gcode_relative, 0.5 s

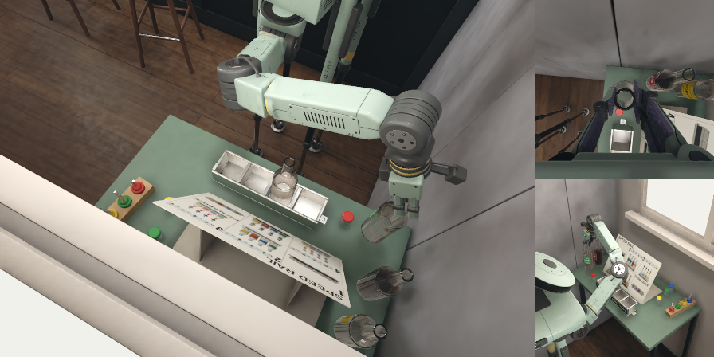R 564 508 268, -8 41 -91, 98 19 0, 27. Base. Camera 932 362 847, -40 -20 -90, -54 84 5

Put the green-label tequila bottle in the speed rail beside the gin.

G91 G1 X16.9 Y-125.2 Z22.3 A0.0 B-0.1 C-14.2 S0.3
